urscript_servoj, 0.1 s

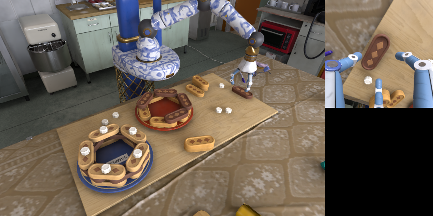R joints -55 60 -42 73 40 63 98, 545 300 80, -1 -2 -100, 2 -100 2, 85, tips 0 -51 146, 44 25 147, -44 25 147. Torso joints 512. Base. Camera 1100 -638 706, -64 45 -62, 58 81 -1
servoj([-0.9582, 1.0420, -0.7298, 1.2725, 0.6916, 1.0960, 1.7157])
rq_move(102)
set_thumb([0.000, -0.051, 0.146])
set_index([0.044, 0.025, 0.147])
set_middle([-0.044, 0.025, 0.147])
set_torso([0.512])
set_base([0.000, 0.000, 0.0000])

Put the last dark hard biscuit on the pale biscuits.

servoj([-0.9508, 1.0768, -0.7204, 1.2642, 0.7200, 1.0635, 1.7016])
rq_move(101)
set_base([0.000, 0.000, -0.0001])
